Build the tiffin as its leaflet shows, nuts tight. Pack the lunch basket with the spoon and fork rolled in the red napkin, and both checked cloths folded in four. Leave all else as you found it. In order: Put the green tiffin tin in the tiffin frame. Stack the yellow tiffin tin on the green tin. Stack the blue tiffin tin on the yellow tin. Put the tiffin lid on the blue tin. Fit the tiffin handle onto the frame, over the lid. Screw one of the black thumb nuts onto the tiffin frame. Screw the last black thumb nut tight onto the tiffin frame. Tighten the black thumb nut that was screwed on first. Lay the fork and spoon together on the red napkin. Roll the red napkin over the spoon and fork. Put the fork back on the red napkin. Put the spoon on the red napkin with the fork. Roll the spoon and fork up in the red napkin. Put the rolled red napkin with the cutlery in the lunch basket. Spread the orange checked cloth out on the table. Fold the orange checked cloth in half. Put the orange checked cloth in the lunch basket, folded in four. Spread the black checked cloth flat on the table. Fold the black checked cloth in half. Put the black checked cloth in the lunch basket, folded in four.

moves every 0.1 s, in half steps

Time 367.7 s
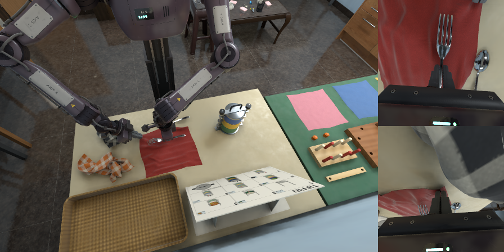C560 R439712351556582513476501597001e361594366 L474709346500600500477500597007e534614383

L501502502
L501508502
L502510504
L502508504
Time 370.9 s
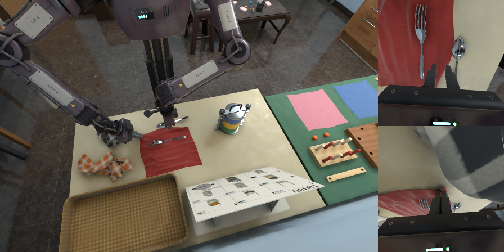C560 R439712351556582513476500597001e361594366 L476702362500600499475501597020e543611384

L506508553502498499500e513496503
L506512553
L504512549500498500500
L503506532
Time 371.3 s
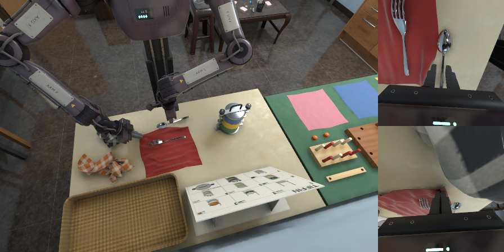C560 R439712351556582513476501597001e361594366 L477705373500600500474500596020e546612386

hold
hold
L501500502
L501502502
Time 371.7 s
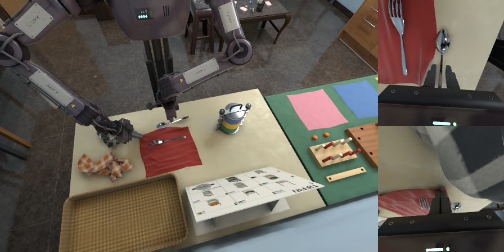C560 R439712351556582513476500597001e361594366 L477705373500600500473500596020e546612386

L504512503
L504524504
L505530506
L505530506
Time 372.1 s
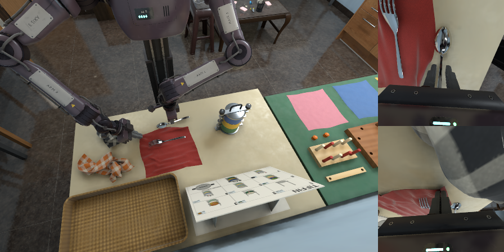C560 R439712351556582513476501597001e361594366 L478710374500600500473500596020e546614388

L504520503
L503512501
L501510502
L502510504
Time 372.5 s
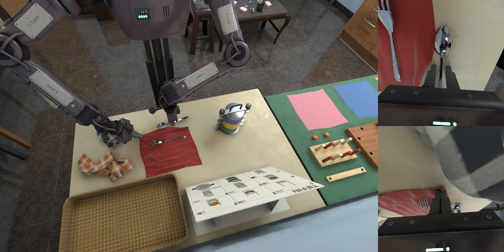C560 R439712351556582513476501597001e361594366 L478714374500600500474500596020e545616388

hold
hold
hold
L500498500500500500480
hold
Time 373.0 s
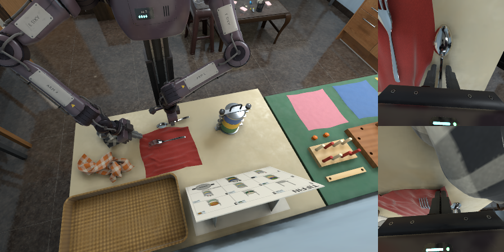C560 R439712351556582513476501597001e361594366 L478714374500600500474500596020e545616389

L501500502
hold
hold
hold
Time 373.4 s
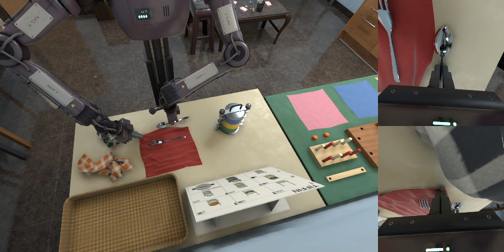C560 R439712351556582513476501597001e361594366 L478714374500600500473500596006e545616389

hold
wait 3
L501488502
L501480502
L501478502
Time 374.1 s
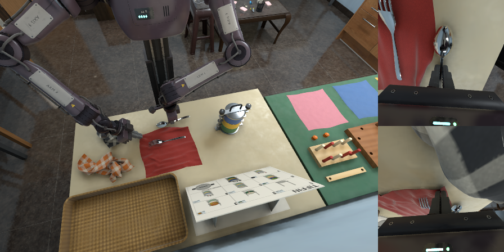C560 R439712351556582513476501597001e361594366 L478712374500600500473500596006e546615388

L502478504
L501476502
L501476502
L501478502
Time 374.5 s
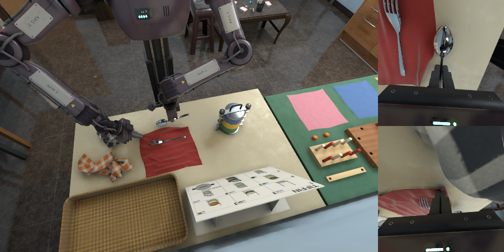C560 R439712351556582513476501597001e361594366 L478707374500600500473500596006e547614388

L499480498
L497484479
L491490460501502502500
L488494453
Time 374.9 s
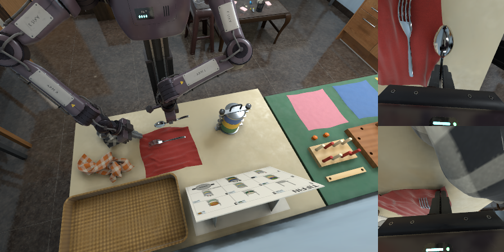C560 R439712351556582513476501597001e361594366 L477704367500600501474499597006e545612386

L490494452
L489494450498502501500e472484480
L490494452
L490494452
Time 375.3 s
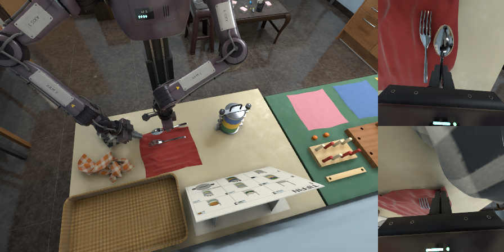C560 R439712351556582513476501597001e361594366 L474703356500600500475500597006e539609382

L490494453
L493502468500502500500
L496508482
L496512488
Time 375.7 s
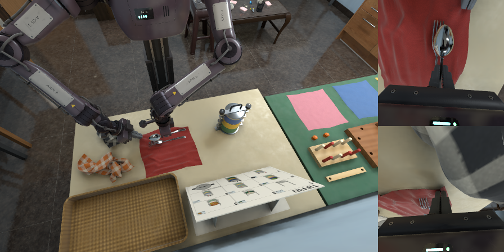C560 R439712351556582513476500597001e361594366 L472704349500600501476499597006e534608380

L499512489
L499512489
L498510492498502501500
L498506496
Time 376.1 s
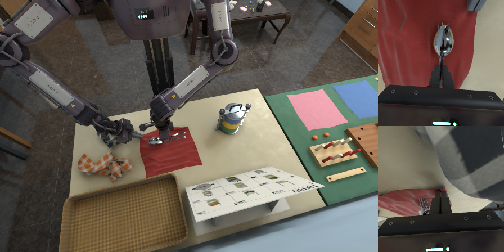C560 R439712351556582513476501597001e361594366 L472707346500600500477500597006e532609380

hold
hold
hold
L504504503
L505510502
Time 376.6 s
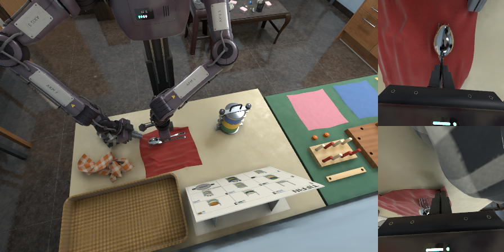C560 R439712351556582513476501597001e361594366 L472708346499600500477500597006e531609380

L504512503
L504510503
L504508504
L504506503499498498500
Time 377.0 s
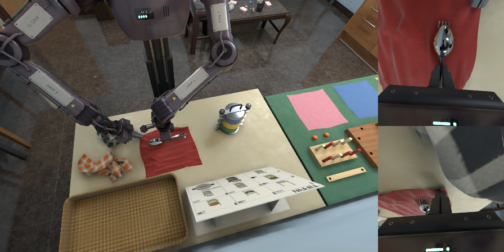C560 R439712351556582513476501597001e361594366 L472711346499600500477500597006e531610381

L501506502
L501506502500500500500
hold
L502500504
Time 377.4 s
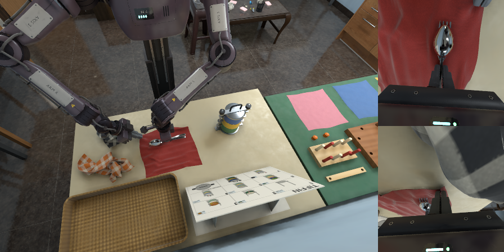C560 R439712351556582513476501597001e361594366 L472712346500600500477500597006e530611381

hold
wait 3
L502498504500500500510
hold
hold
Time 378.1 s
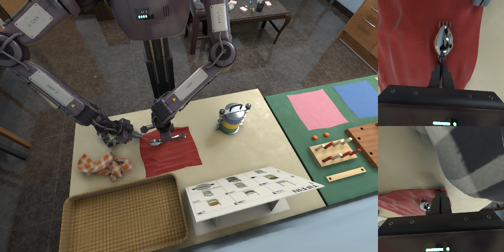C560 R439712351556582513476501597001e361594366 L472712346500600500476500597012e530611381

hold
hold
hold
hold
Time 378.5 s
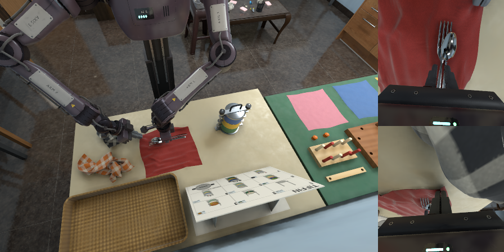C560 R439712351556582513476501597001e361594366 L472712346500600500476500597016e530611381

hold
hold
L501488502500500500504
L501476502
L503470501
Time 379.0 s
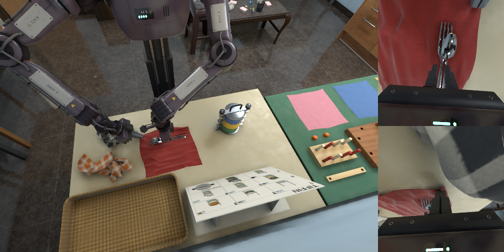C560 R439712351556582513476501597001e361594366 L472710346500600500476500597016e531610380

L503470501
L501470502
L505472506500500500510
L524478517
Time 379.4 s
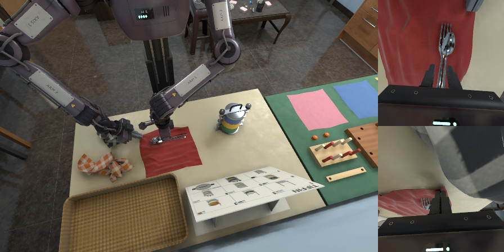C560 R439712351556582513476501597001e361594366 L473703347500600500477500597030e533608380

L545486529
L554488533
L553488536e555488513
L553490534
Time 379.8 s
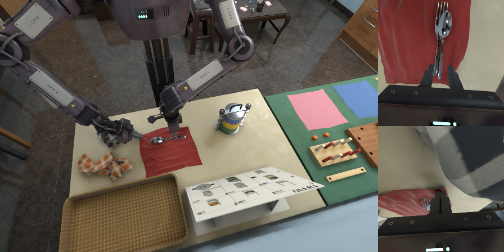C560 R439712351556582513476501597001e361594366 L483700353500600500476500597030e546606383

L550492533
L545502532
L537516531
L535522530
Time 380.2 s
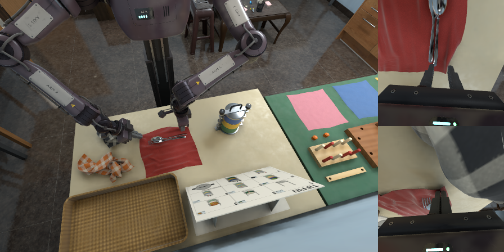C560 R439712351556582513476501597001e361594366 L493701360500600500476500597030e556606388

L531520527
L520512517
hold
hold
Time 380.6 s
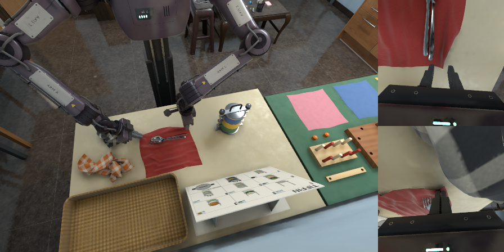C560 R439712351556582513476501597001e361594366 L497704363500600500476500597030e560607391

hold
L500508504500500500496
L501518506
L504522507
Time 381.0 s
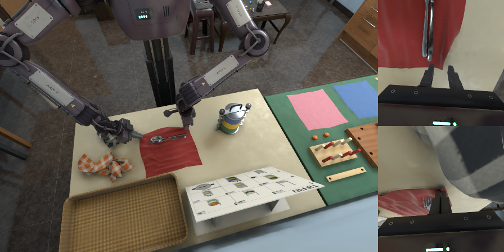C560 R439712351556582513476501597001e361594366 L497706364500600500477500597030e559608391

L504520507
L501520506
L501520506
L503518505
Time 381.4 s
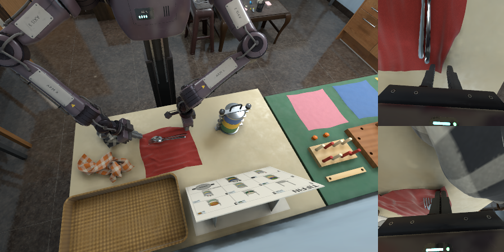C560 R439712351556582513476501597001e361594366 L497711365500600500476500597026e559610392

L502512504
L501510502
L501508502
L501504502
